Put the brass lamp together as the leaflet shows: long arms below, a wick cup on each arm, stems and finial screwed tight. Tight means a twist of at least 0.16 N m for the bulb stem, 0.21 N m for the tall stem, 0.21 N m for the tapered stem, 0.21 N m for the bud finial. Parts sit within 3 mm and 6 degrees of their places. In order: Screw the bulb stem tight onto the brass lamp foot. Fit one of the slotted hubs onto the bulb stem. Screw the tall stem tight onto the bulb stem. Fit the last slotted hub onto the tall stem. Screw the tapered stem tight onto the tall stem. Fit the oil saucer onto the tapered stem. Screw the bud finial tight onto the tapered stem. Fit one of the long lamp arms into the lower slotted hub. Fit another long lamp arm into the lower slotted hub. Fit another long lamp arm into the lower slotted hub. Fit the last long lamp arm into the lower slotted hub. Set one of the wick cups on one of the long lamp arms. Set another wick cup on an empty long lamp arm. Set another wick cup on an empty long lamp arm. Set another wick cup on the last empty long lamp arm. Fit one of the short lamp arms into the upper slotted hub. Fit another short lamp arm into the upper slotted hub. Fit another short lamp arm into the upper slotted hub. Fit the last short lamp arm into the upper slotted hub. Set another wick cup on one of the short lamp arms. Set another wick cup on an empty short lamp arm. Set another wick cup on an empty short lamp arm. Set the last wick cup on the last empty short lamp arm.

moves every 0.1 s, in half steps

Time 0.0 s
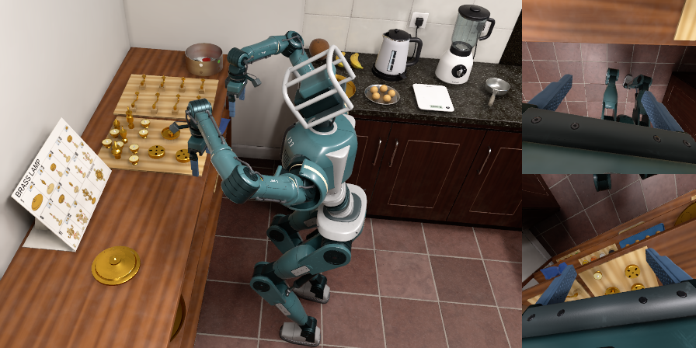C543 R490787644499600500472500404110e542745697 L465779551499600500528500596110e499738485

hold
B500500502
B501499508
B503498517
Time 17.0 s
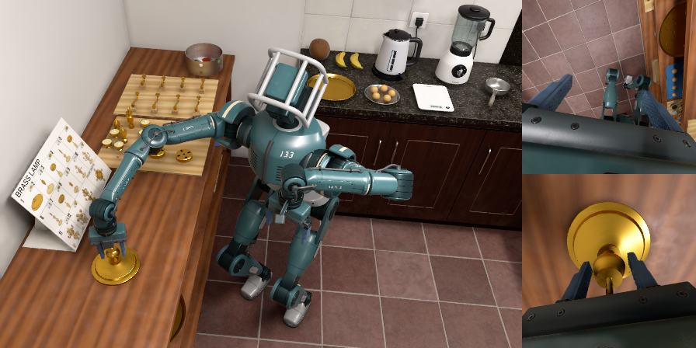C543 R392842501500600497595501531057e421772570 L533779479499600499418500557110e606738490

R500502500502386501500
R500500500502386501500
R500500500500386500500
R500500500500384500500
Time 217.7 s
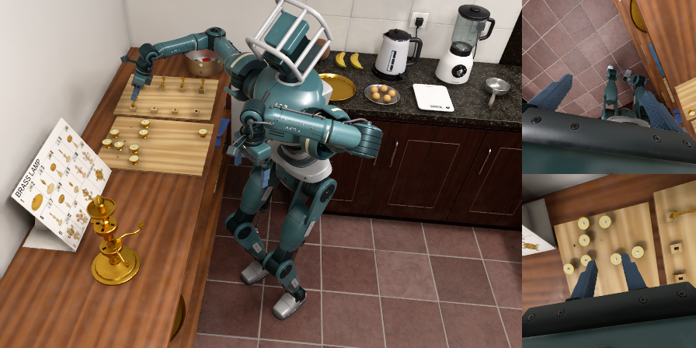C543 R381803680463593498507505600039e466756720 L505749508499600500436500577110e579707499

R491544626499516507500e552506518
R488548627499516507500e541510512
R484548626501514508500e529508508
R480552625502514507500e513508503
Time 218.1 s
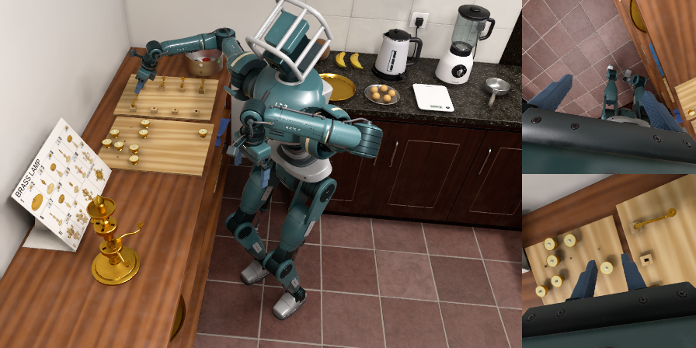C543 R379813708458591502518506598039e475758723 L505749507499600500436500577110e579707499

R475554624502514507500e494512498
R466554619502514507500e481514492
R463558617502512507500e460518486
R459560606501510506500e446520478
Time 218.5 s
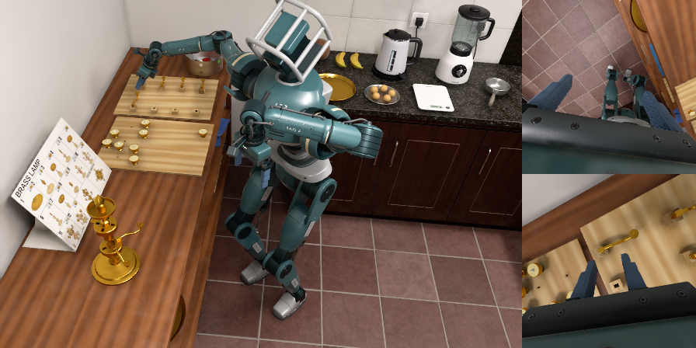C543 R373826734455589507527506596039e471761722 L505749507499600500436500577110e579707499

R459558590501510506500e434520470
R470544560502508504500
R481526531
R491512511
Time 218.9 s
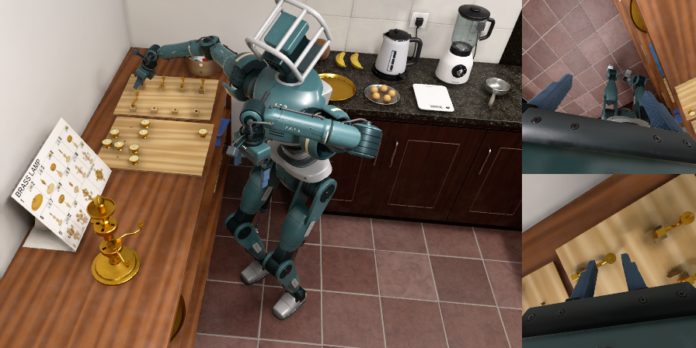C543 R367836748453588510532507595039e460764716 L505749508499600500436500577110e579707499

R495504503502500501500
hold
hold
R493510497
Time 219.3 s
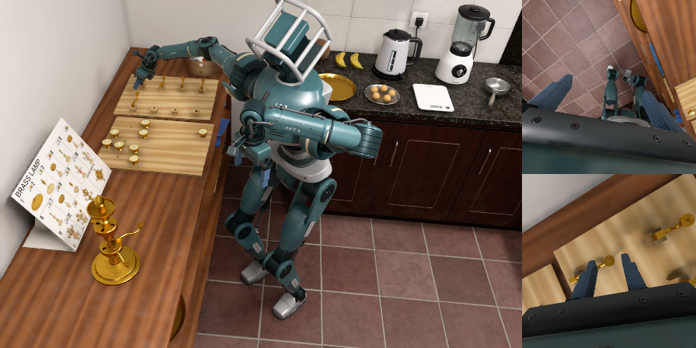C543 R366836748453587510532506595039e459765716 L505749507499600500436500577110e579707499

R488520496
R488518498e487528487
R493516499497500500500e501548486
R497524498e498558483
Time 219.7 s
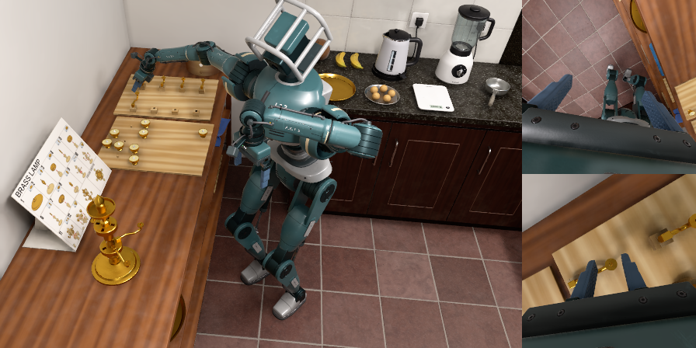C543 R364840748452587510532507595039e456770713 L505749507499600500436500577110e579707499

R497530498500500500500e496554479
R497530498e493544479
R498524499500500500461e491530483
R500516500e494516488
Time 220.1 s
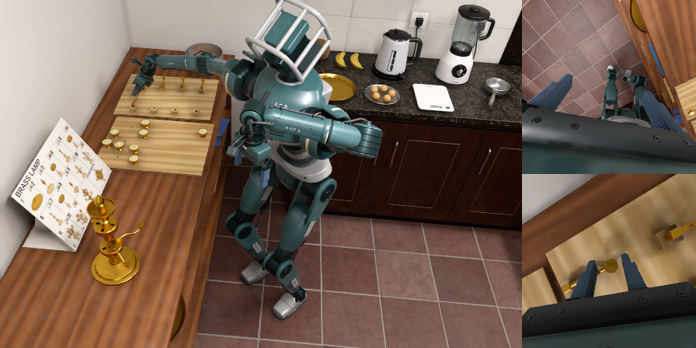C543 R364846747453588509532507595038e455780709 L505749507499600500436500577110e579707499

Re497508495
hold
R498500499
hold
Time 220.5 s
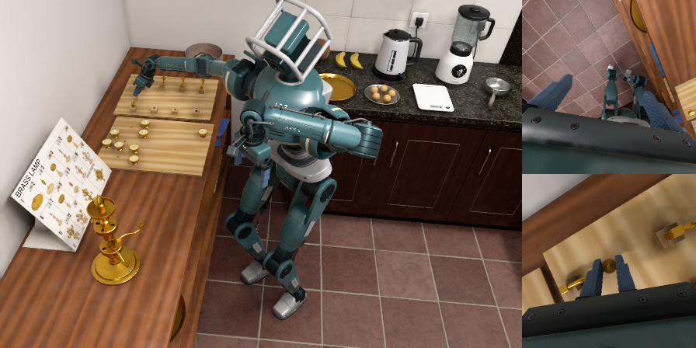C543 R364847748453588509532507595021e455781708 L505749507499600500436500577110e579707499

hold
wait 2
R498478499
R501454496
R508436486497500495500
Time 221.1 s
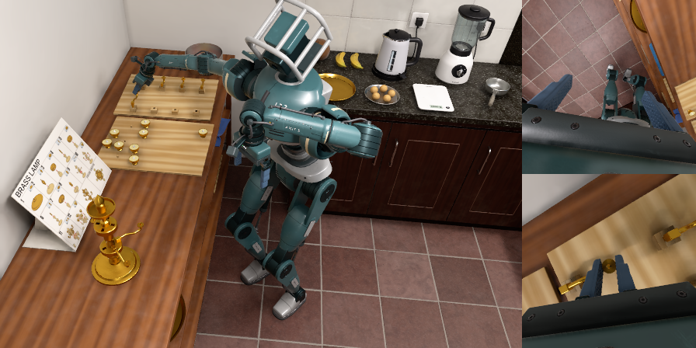C543 R364843747453588510532507595021e457779711 L505749508499600500436500577110e579707499

R519430469493500487500
R547430441490500474500e536474529
R576432415488500467500e550486530
R591440406488500470500e560496527
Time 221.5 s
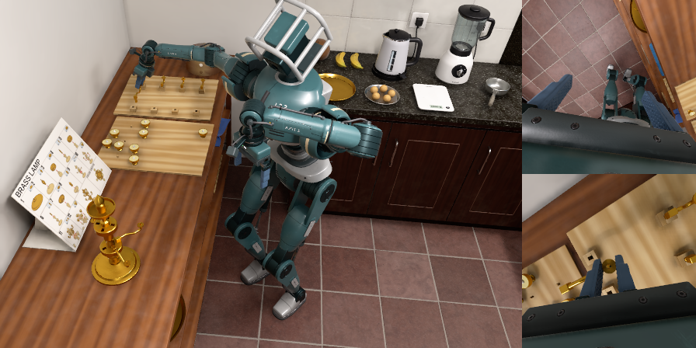C543 R373828735467594504533508594021e465773717 L505749507499600500436500577110e579707499

R589454408492500475500e556506519
R568470424495500483500
R544482445495500491500
R522492472
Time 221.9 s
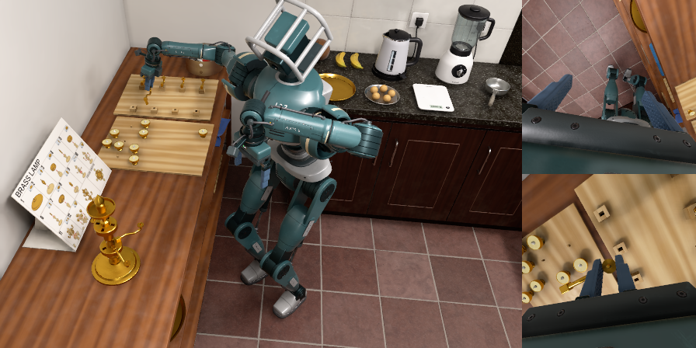C543 R388820719478598500534507594021e474774720 L505749507499600500436500577110e579707499

hold
hold
hold
B501501501
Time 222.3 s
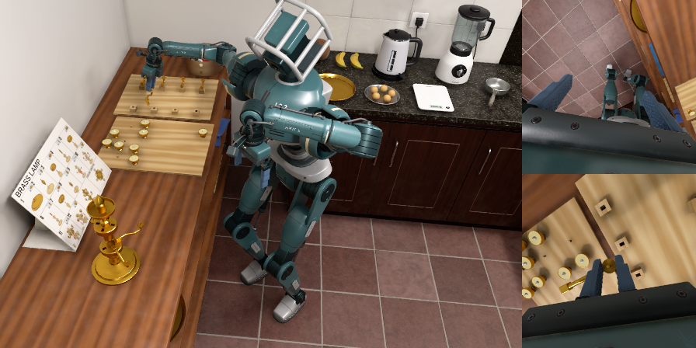C543 R389820718479598499534508594021e475774720 L505749507499600500436500577110e579707499

B506505510
B515511527
B524519545
B530525557
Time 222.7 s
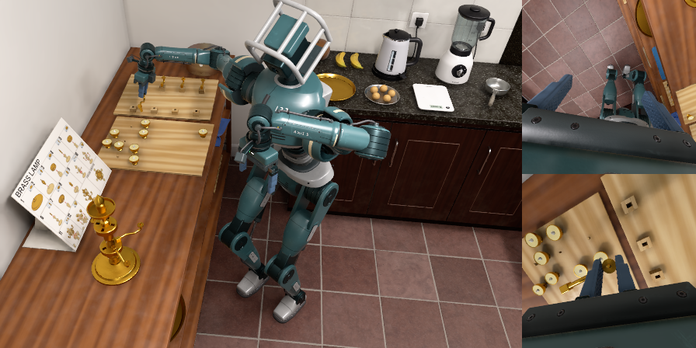C543 R380820700479598497527509596021e466774708 L512749499499600499430500572110e586707495

B532527561
B530524557
B524519546
B515512529
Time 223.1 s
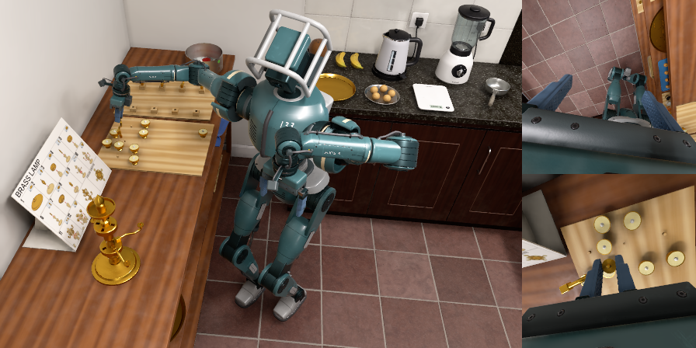C543 R365820655480598495510507599021e448774678 L528749478499600500419500559110e603707488

B507505513
B508504514
B518507529
B530513547
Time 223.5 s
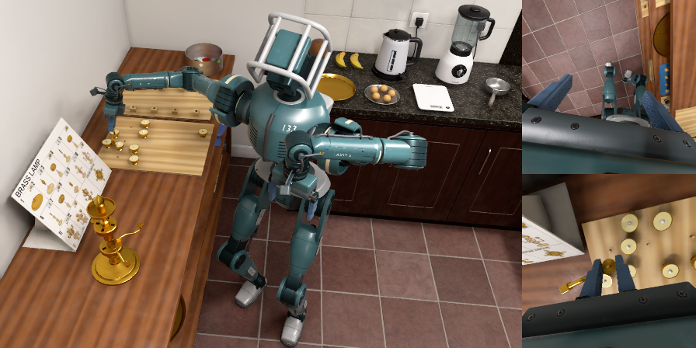C543 R361820640480598492504509600021e443774667 L535748474499600499416500554110e608707486

B538517558
B540518561
B536516555
B527511541
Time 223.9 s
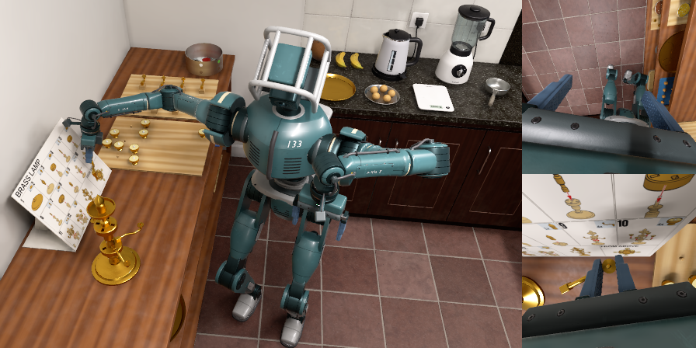C543 R352820590482598490487508599021e427774631 L552749455499600499408500539110e622707482

B515506523
hold
hold
hold
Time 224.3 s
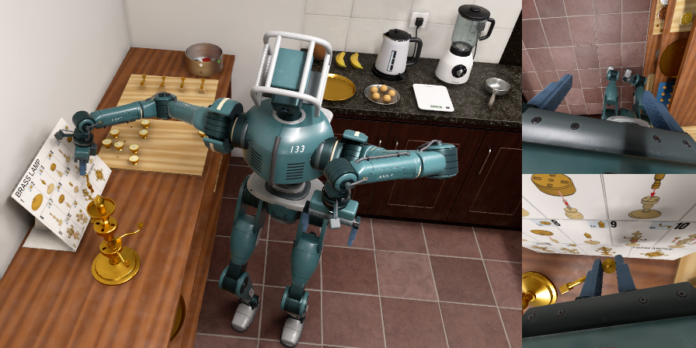C543 R351820579482598489483508598021e425774623 L556749453499600499406500535110e625707481

hold
hold
hold
hold
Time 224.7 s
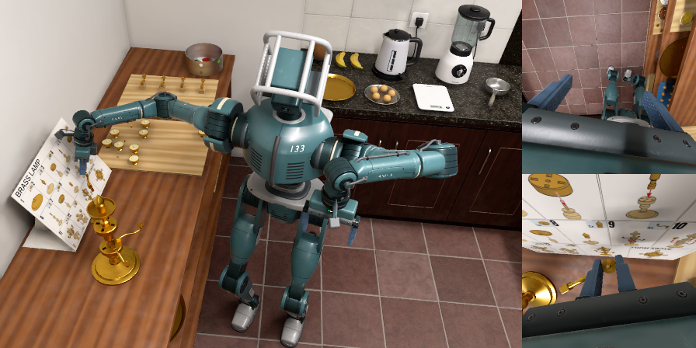C543 R351820579482598489483508598021e425774623 L556749453499600499406500535110e625707481

hold
R498480473500498500500
R494460444
R486444412500494500500e454474455
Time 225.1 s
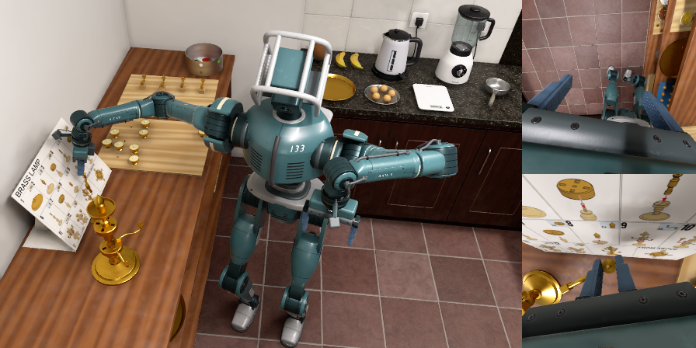C543 R350816573482598489482508598021e422772621 L556749453500600499406500535110e625707481

R482436391499490502500
R478434377500484503500
R477444374502480504500
R474458369498470506500
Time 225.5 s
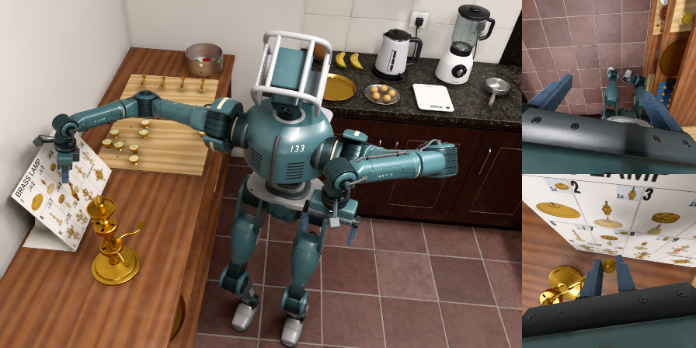C543 R346802548482598488472507596021e409761606 L556749452500600499406500535110e625707481

R472476365497458507500
R478500364496442512500
R491524364493424515500
R511544368490408515500
